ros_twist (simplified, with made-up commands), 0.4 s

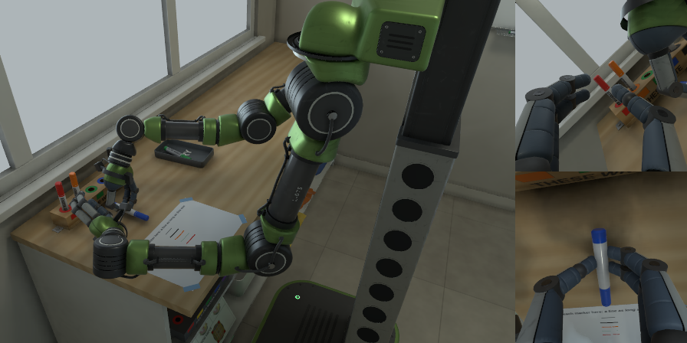R 626 194 787, 3 1 -100, -5 -100 -1, 9, tips 0 -12 143, 12 14 146, -12 14 146. L 639 304 885, 90 -41 17, -15 -65 -74, 27, tips 0 22 145, 12 -22 146, -12 -22 147. Base. Camera -69 916 1583, 30 -76 -57, -92 -39 4

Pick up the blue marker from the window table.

right_twist: {linear: {x: -0.086, y: 0.085, z: 0.207}, angular: {x: 0.33, y: -1.15, z: 0.54}}
right_gripper: {position: 0.000}
right_thumb: {thumb_x: 0.000, thumb_y: 0.000, thumb_z: 0.000}
right_index: {index_x: 0.000, index_y: 0.000, index_z: 0.000}
right_middle: {middle_x: 0.000, middle_y: 0.000, middle_z: 0.000}
left_twist: {linear: {x: -0.121, y: 0.006, z: 0.013}, angular: {x: 1.42, y: -1.03, z: -0.11}}
left_gripper: {position: 0.028}
left_thumb: {thumb_x: 0.000, thumb_y: 0.003, thumb_z: 0.001}
left_index: {index_x: 0.000, index_y: 0.000, index_z: 0.000}
left_middle: {middle_x: 0.000, middle_y: 0.000, middle_z: 0.000}
cmd_vel: {linear: {x: 0.000, y: 0.000}, angular: {z: 0.000}}
